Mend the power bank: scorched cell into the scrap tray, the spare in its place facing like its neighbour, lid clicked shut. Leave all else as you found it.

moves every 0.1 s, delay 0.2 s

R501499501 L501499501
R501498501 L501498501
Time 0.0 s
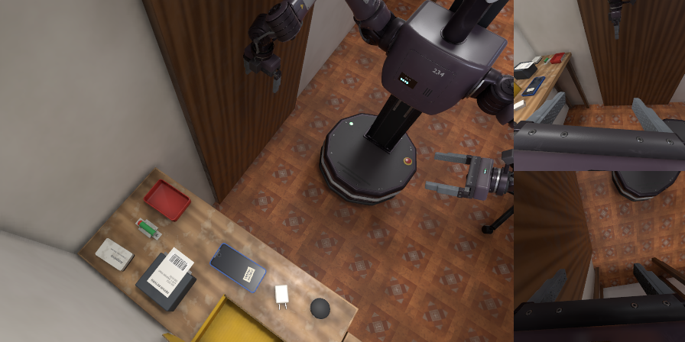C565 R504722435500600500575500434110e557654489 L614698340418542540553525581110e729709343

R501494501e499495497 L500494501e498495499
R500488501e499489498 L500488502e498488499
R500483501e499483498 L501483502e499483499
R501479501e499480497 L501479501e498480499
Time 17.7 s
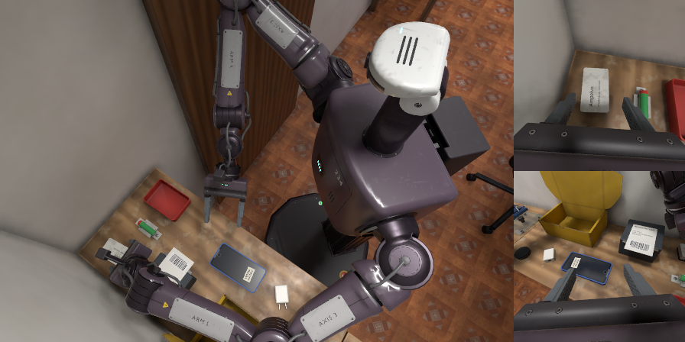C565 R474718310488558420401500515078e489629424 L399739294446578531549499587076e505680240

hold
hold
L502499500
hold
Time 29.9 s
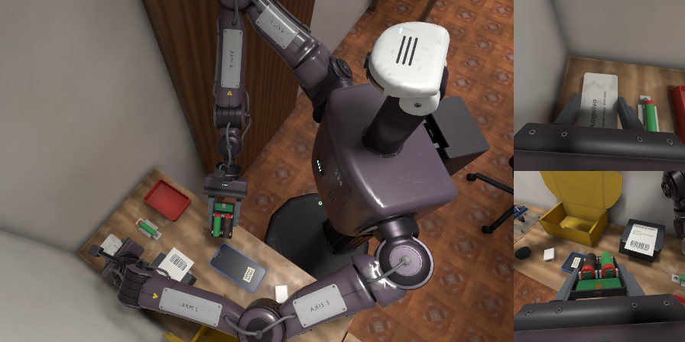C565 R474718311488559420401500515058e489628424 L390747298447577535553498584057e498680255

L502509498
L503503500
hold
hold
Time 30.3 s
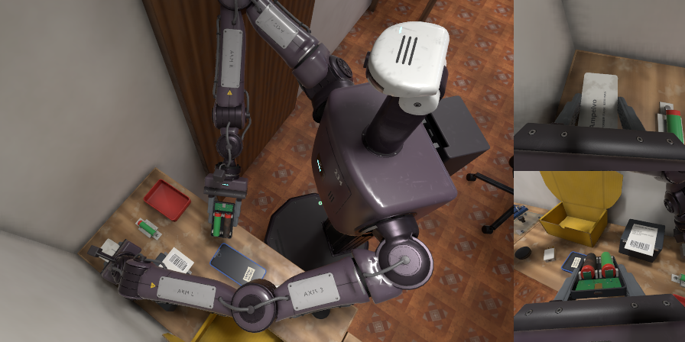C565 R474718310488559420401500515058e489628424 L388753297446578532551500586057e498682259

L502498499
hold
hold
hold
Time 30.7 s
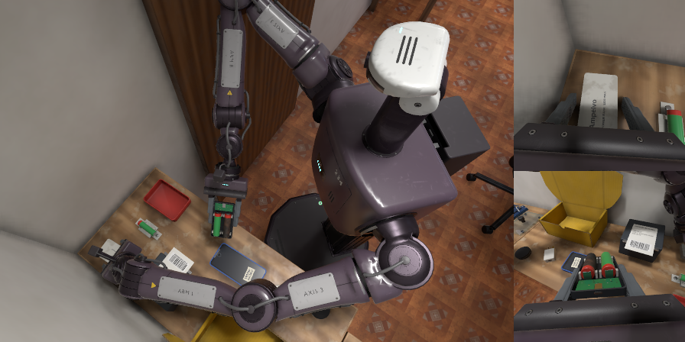C565 R474718311488558420401500515058e489628424 L388753297446578532551501586074e498682259

hold
hold
L504499499
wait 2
L503498500
hold
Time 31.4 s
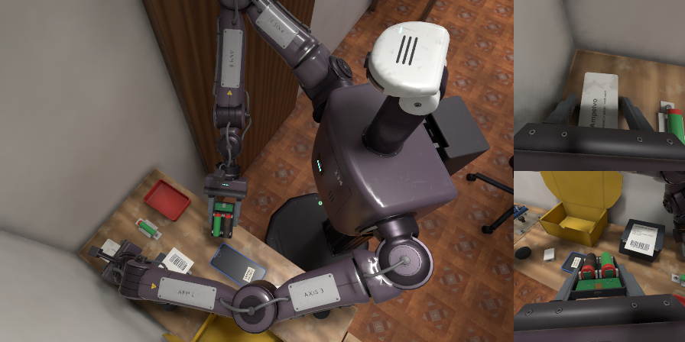C565 R474718310488559420401500515058e489628424 L388753297446578532551501586074e498682258

L503497500501500500460
L505487500501501500460
L510476500501503501460
L522471502504509502460
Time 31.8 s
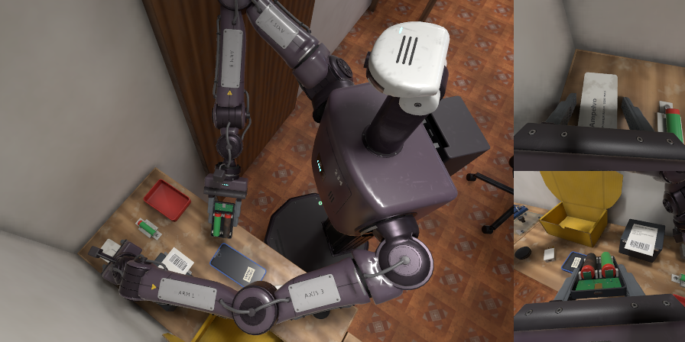C565 R474718311488558420401500515058e489628424 L389751297446578533551500586069e499681256

L534472504506514503466
L539474504507516503500
L540476506508516503500e521506469
L540476507508516503500
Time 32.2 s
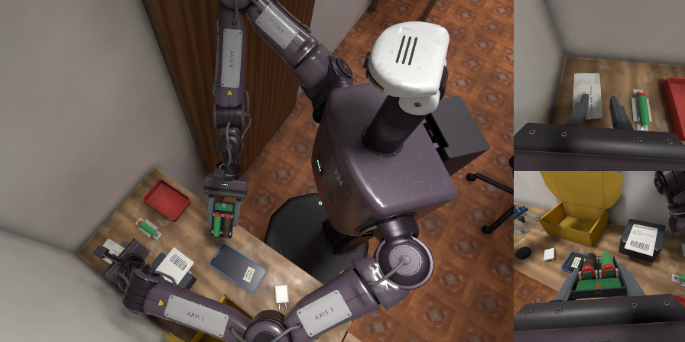C565 R474718310488558420401500515058e489628424 L401739298450572547566496575034e506680238

L541476507508517504500
L541475506508517504500
L541476505508517503500
L541475505508517503500
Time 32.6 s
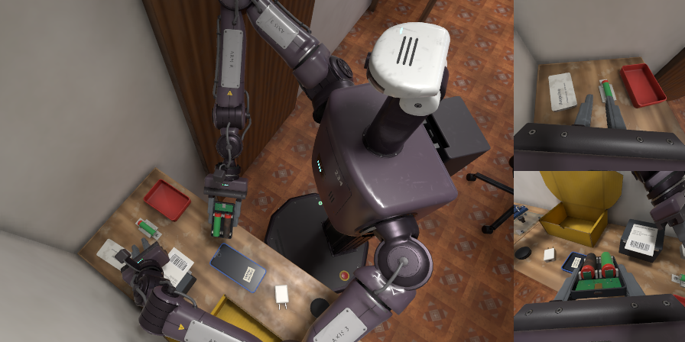C565 R474718310488558420401500515058e489628424 L419728301460563566582493556021e516682225

L542475506508517503500
L541475506508517504500
L542476505508517504500
L543478504508517503500
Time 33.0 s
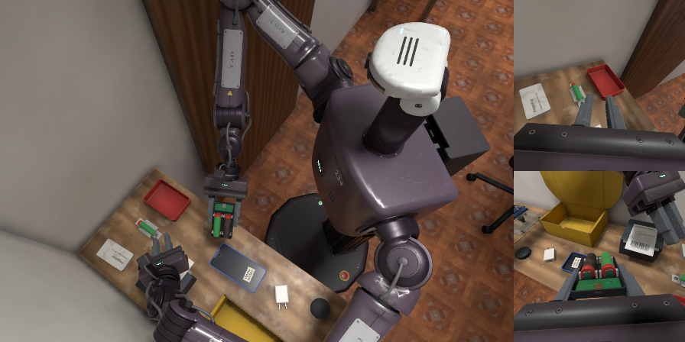C565 R474718310488559420401500515058e489628424 L437717303476553581594493533021e525681218

L544479503508517503500
L547483502508517503500
L550488501508517504500
L547494499507515503500
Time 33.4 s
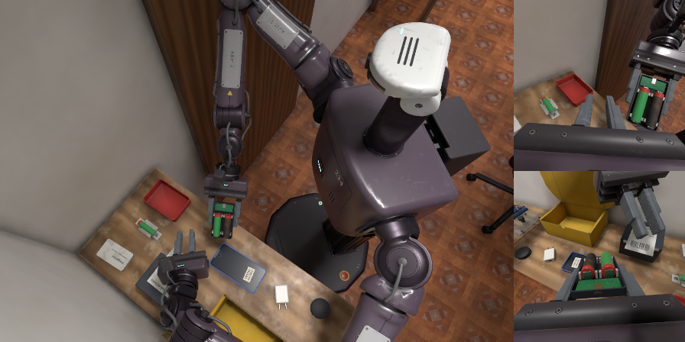C565 R474718310488559420401500515058e489628424 L456708303495542590600495508021e532679212

L542499498506513502500
L533500498505510502500
L523500499503506501500
L512500500502503500500
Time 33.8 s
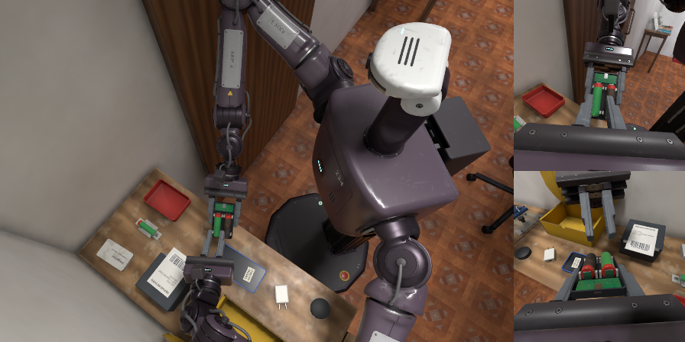C565 R474718310488559420401500515058e489628424 L474707302511534593599500488021e540679208

R501499501 L504499501501502500500
hold
hold
hold
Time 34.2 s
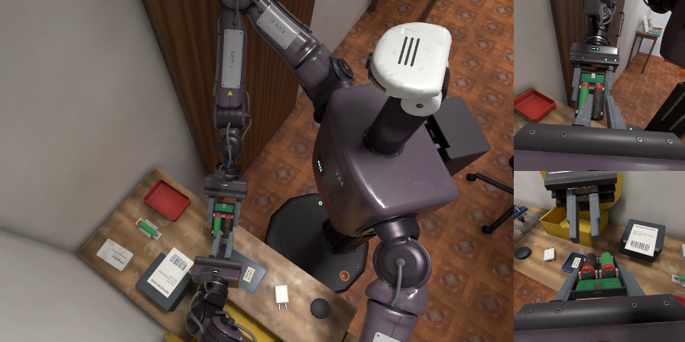C565 R474718310488559420401500515058e489628424 L477707302514533593599500485021e541679208

hold
L501500501
L500500501
L500500501
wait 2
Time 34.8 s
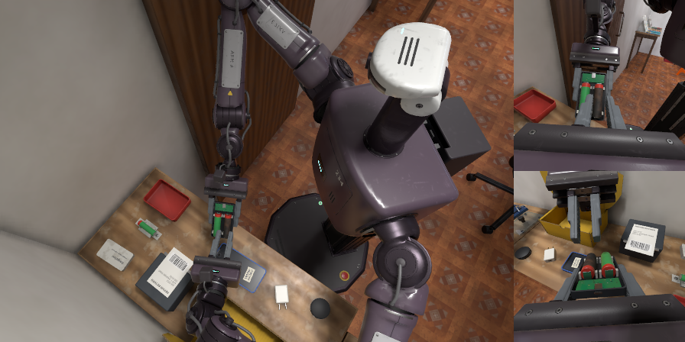C565 R474718310488559420401500515058e489628424 L477707302514533593599500485021e541679208

L503502510
L504505518
L504507516
L502508510
L502508507
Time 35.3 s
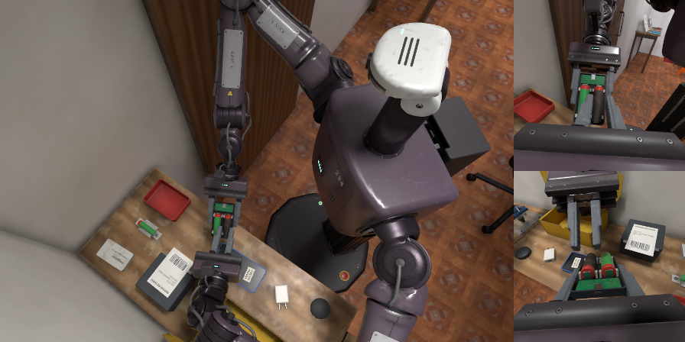C565 R474718310488559420401500515058e489628424 L478709307514533593599500485021e539681209

L502507505500500501480
L501504504
hold
hold
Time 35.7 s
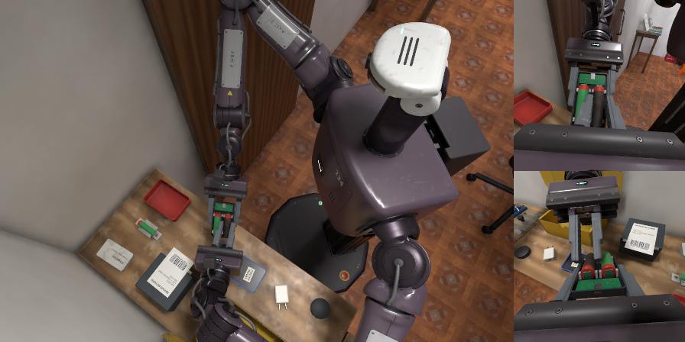C565 R474718311488559420401500515058e489628424 L478712309514533594599501485020e539683210

L501501502
hold
hold
hold
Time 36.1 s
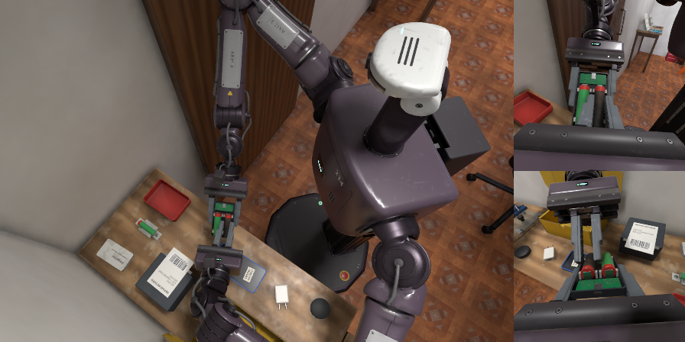C565 R474718311488559420401500515058e489628424 L478712309514533594599501485016e539683210

hold
L501493496
L500485490499500499500
L497480487499499499500
L492481488498497499500
L477488494495493499500
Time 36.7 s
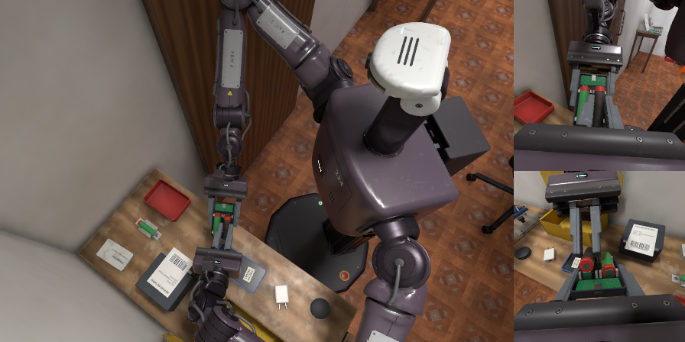C565 R474718310488559420401500515058e489628424 L477707306513534593599500486016e539680209

L463495501491490498500
L459502507489488497500
L460506510488487498500
L464512515488486498500
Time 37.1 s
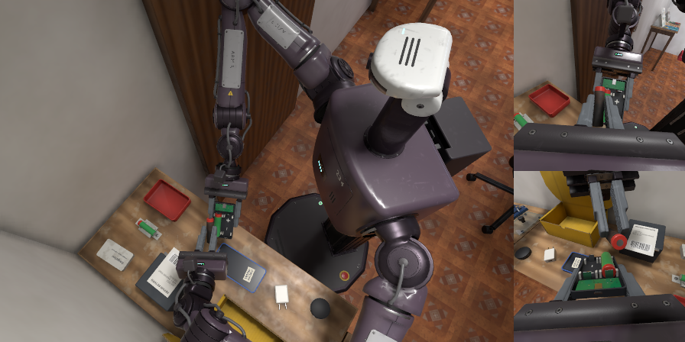C565 R474718310488559420401500515058e489628424 L462705305502544590600496500016e532677212

L467517520489486498500
L470523526489487498500
L472527530489487498500
L473529531489487498500
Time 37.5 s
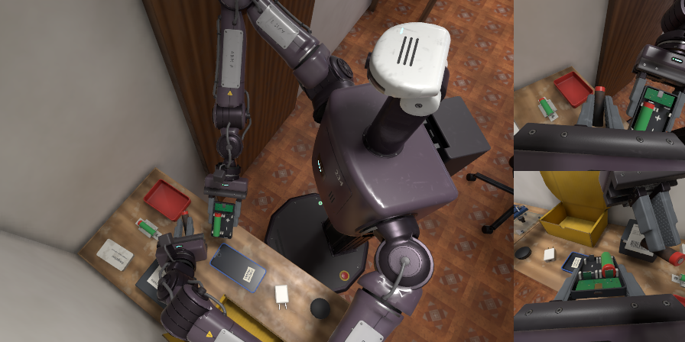C565 R474718310488559420401500515058e489628424 L447712314487559579598494520016e520677220

L474529530489487498500
L474529530489487498500
L475528530489487498500
L478526527490488498500
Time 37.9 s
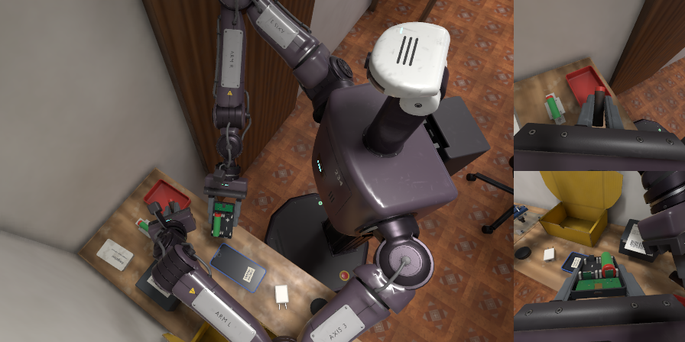C565 R474718310488559420401500515058e489628424 L434726328476572565592495540016e508679234

L481522523491490498500
L485517518493492499500
L490512513495494500500
L496506506
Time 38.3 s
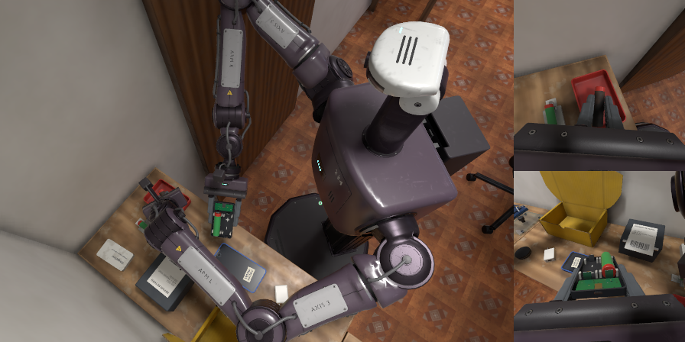C565 R474718311488558420401500515058e489628424 L425736339469581550584499554016e499678251

L500501501499499500500
hold
L502499499
L502502499
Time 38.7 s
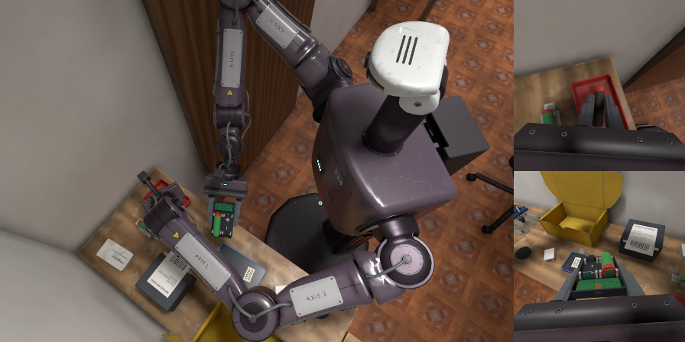C565 R474718310488558420401500515058e489628424 L424738341468582547583500556016e498678254

L502515499
L502529499
L503528499
L503519498501500500514
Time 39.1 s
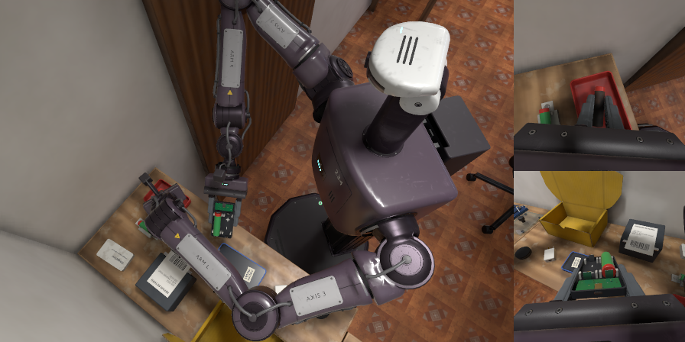C565 R474718311488558420401500515058e489628424 L424745341468582547583500556016e499681255

L502509498
hold
L502499500
hold
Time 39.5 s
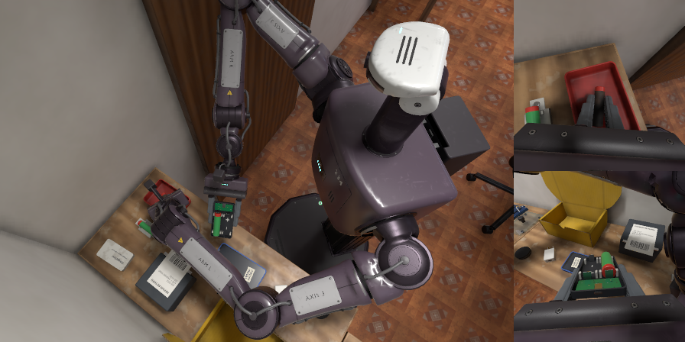C565 R474718311488558420401500515058e489628424 L424750340468582547583500556016e499683255

hold
hold
hold
hold
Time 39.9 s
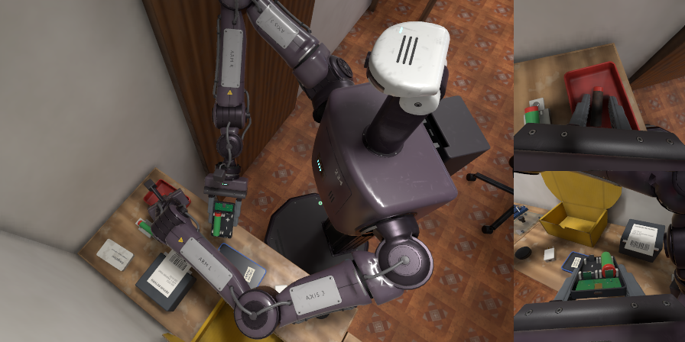C565 R474718311488558420401500515058e489628424 L424750340468582547583500556030e499683255

hold
L502499498
hold
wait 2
L499477495500498501500
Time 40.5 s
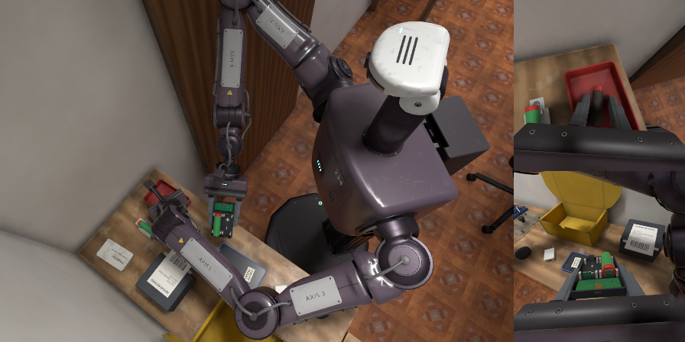C565 R474718311488558420401500515058e489628424 L425750340468582547583500556030e500683255

L497459487500495501500
L492470471500490500500
L487492457500485499500
L485502454500483500500
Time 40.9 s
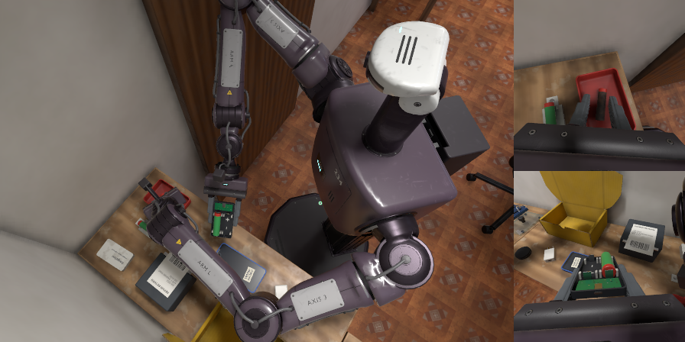C565 R474718311488558420401500515058e489628424 L422739334464582544578500563030e500679250

L487504459500485500500
L491503470500489500500
L494502479500492500500
L498501489
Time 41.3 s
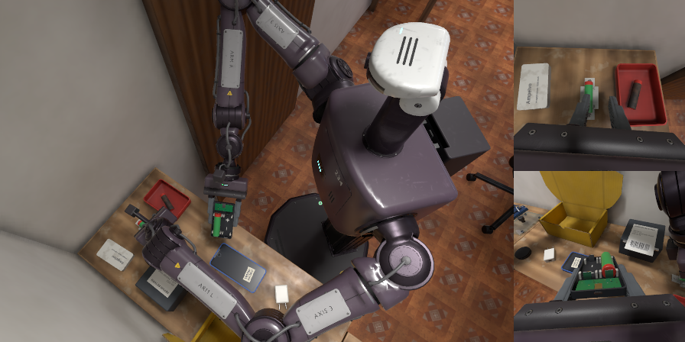C565 R474718310488559420401500515058e489628424 L416741316455582535562500579030e503680242

hold
hold
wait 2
L495511505500499501500
L488521511
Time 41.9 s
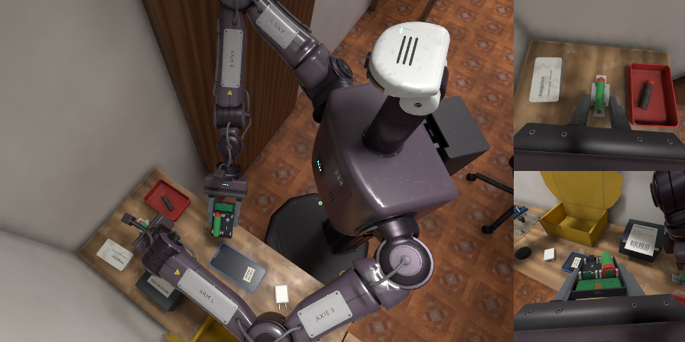C565 R474718311488558420401500515058e489628424 L415741313454582534559500581030e504680242

L489520510
L493513506
L498506503500500500500
hold
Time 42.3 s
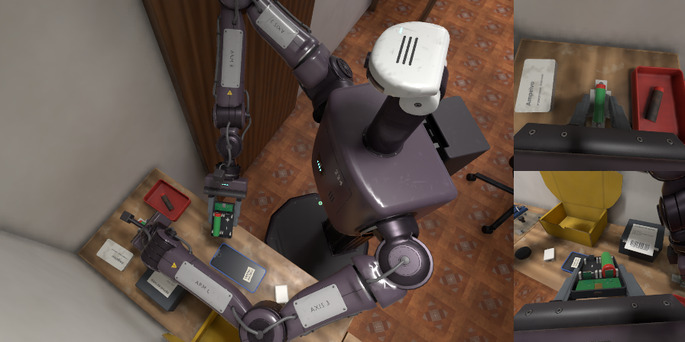C565 R474718311488558420401500515058e489628424 L410750317454582533559500581030e502683248

hold
L502498499500500500470
L501499499
hold
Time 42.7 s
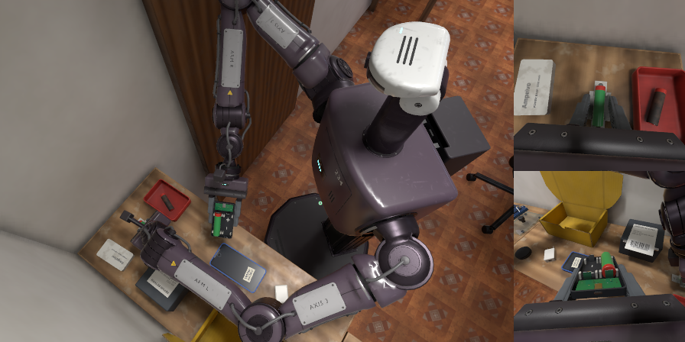C565 R474718311488558420401500515058e489628424 L410750318454582533559500581030e501683249

hold
hold
L501499499
hold
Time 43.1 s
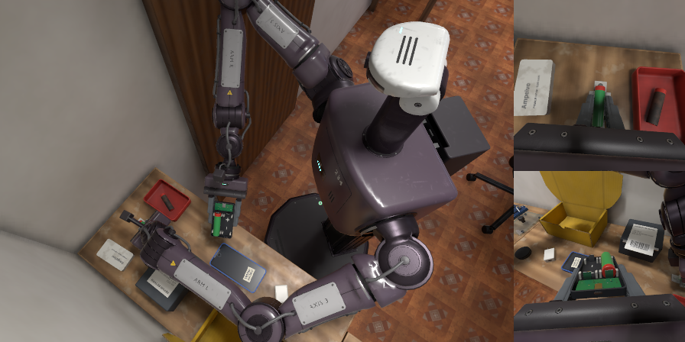C565 R474718311488558420401500515058e489628424 L410750318454582533559500581017e501683249

hold
L502487499
L506474498501502501500
L516468497504508502500
L526469495506514502500
L531470494507516503500
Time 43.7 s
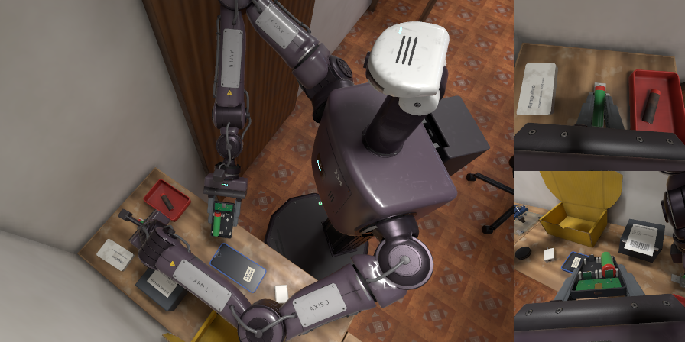C565 R474718311488558420401500515058e489628424 L411743317454581536561499579017e503680244

L533473494508517503500
L533474494508518503500
L534474494508518503500
L534474494508517503500
